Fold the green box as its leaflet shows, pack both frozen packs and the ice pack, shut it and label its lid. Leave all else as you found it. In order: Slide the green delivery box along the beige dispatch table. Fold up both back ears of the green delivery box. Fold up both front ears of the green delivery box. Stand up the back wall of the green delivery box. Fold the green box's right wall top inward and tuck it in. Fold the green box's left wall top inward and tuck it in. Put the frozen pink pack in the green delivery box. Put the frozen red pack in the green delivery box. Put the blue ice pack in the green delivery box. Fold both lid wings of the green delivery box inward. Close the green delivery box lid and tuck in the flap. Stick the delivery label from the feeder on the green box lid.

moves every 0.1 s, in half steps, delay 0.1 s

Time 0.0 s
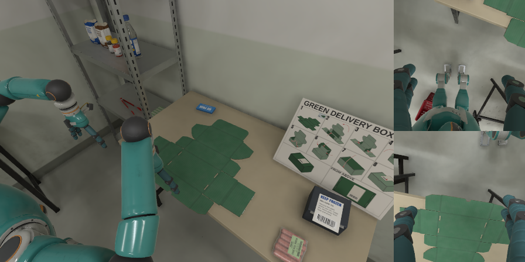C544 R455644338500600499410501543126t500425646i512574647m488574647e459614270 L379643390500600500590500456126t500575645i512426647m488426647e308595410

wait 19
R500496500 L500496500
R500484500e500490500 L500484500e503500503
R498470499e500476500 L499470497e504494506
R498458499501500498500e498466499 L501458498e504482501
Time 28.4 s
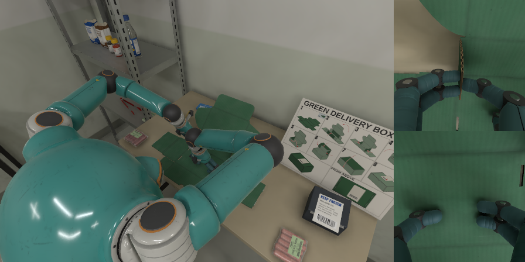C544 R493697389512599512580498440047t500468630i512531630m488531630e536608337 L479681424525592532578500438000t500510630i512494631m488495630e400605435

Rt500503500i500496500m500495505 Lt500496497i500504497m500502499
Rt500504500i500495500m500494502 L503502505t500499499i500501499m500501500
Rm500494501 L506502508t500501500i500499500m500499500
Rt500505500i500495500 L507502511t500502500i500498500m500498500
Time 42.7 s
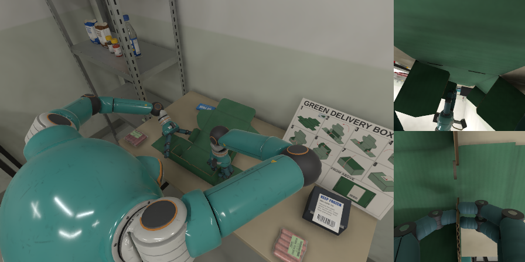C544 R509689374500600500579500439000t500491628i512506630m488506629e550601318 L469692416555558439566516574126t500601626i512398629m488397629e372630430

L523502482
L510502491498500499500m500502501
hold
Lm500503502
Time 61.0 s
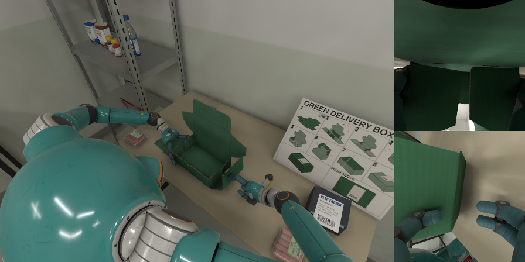C544 R519683359447556564553580474046t500468629i512531631m488531631e553615255 L472690408567544441566499575126t500590636i512429645m488414640e365637425

R441494556
R446480547
R455476540
R462480536
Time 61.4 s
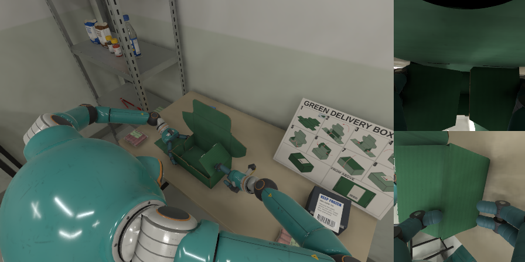C544 R508680369448556564554580474043t500471627i512531631m488531631e556613267 L472690409567544441566499575126t500591636i512429645m488414640e365637425

R466488531t500496503
R478496522
R490498511
R491498508t500499501i500499500
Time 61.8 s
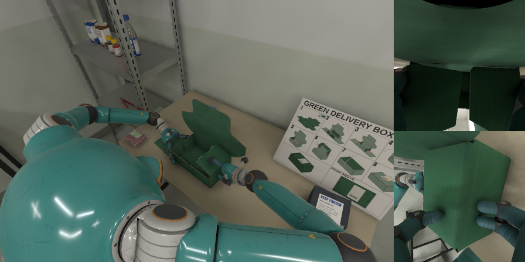C544 R504678373448557564554580473048t500467630i512532630m488532630e557611273 L472690409567544441566499575126t500591636i512429645m488414640e365637425

Rt500501500i500497500m500497500
Rt500503499i500496499m500496499
hold
R494502506501500498500
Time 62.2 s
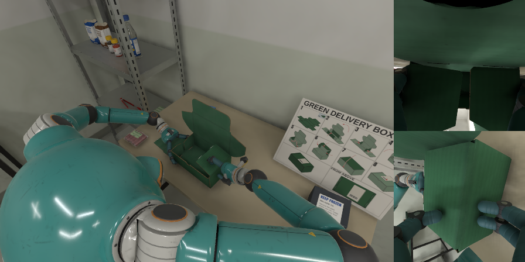C544 R503678374448557564554580473047t500468630i512532630m488532630e558610274 L472690409567544441566499575126t500591636i512429645m488414640e365637425

R493504508496500492500
R493506508493502489500e504456544
R493506508493502489500e502460543
R491506508493502489500i500497501e500480530
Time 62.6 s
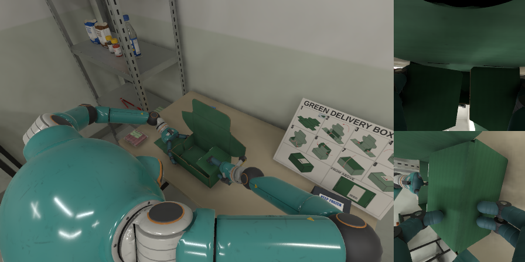C544 R503679374453563562559575469045t500470629i512531629m488531629e558604279 L472690409567544441566499575126t500591636i512429645m488414640e365637425

R493506508493502489500m500498501
R494512511488504479500
R497520516481510464500
R501526522477516456500
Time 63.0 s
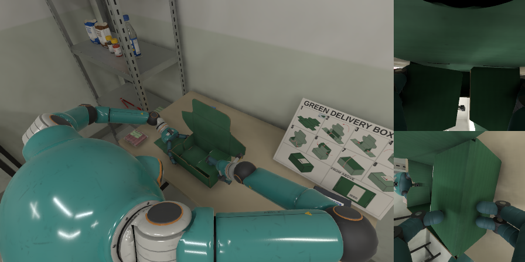C544 R503681375464573558568563462044t500470629i512530629m488530629e558603282 L472690409567544441566499575126t500591636i512429645m488414640e365637424

R507526523476518454500
R509526522476518452500e482524597
R513526519478518452500e475518604
R516524516479520457500
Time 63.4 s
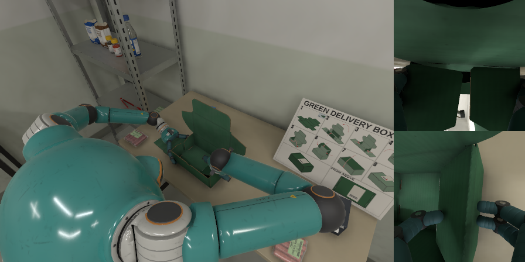C544 R505686378500589546578529444044t500470629i512531630m488530630e556611297 L472690409567544441566499575126t500591636i512429645m488414640e365637424

R517520512479520461500t500503500i500496500m500496500
R518514508481516468500t500504499i500496499m500495500
R518510502487512477500t500504499i500496499
R515506501492508485500t500504499i500495499m500495499
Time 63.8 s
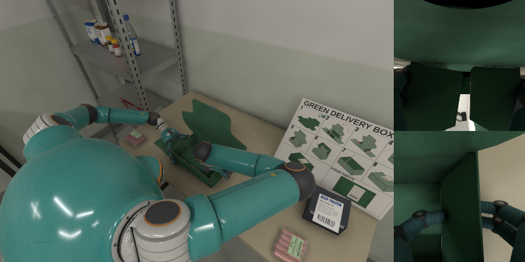C544 R509690380528591532574501433039t500472628i512528630m488528630e549613316 L472690409568544441566499575126t500591636i512430645m488415640e365637425

R510502501497502495500t500504499i500496499m500496499
R508500501502498501500t500505499i500496499m500496499
R506498502505498504500t500505499i500496499m500495499
R502496501503498505500t500506498i500495499m500495499
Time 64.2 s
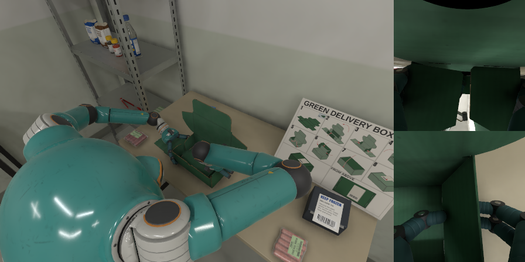C544 R511690380532590531573498432034t500474628i512524629m488525630e548614318 L472690409568544441566500575126t500591636i512430645m488415640e365637425

R500496500501498503500t500507498i500495499m500494499
Rt500507498i500495499
Rt500507498i500494499m500493498
Rt500508497i500493498m500492498
